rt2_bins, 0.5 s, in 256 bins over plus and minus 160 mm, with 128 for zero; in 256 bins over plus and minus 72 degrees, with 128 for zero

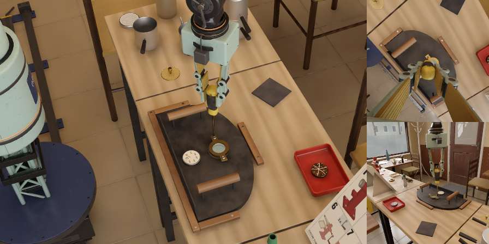R 617 -470 218, 0 0 -100, 71 -70 0, 31. Camera 283 -1513 1411, 15 63 -76, 95 -30 -6

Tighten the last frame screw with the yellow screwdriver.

0 128 128 127 128 128 205 226
